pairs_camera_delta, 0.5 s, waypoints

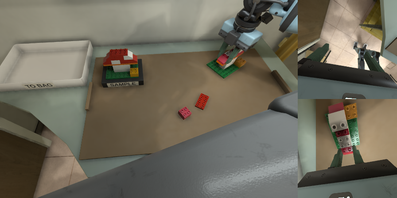R 293 -161 539, -1 52 85, 57 70 -43, 30. L -421 172 266, 0 53 85, 94 -29 18, 110. Base. Head -20 58. Camera 454, 0 -53 -85

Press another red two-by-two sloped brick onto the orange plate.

R: position x=+0 y=+1 z=+2 rotation rx=+0.1 ry=+0.1 rz=+0.0 grip=+12 | L: position x=+1 y=+1 z=+1 rotation rx=+0.2 ry=-0.1 rz=+0.1 | base forward=+0 left=+0 turn_left=+0.0
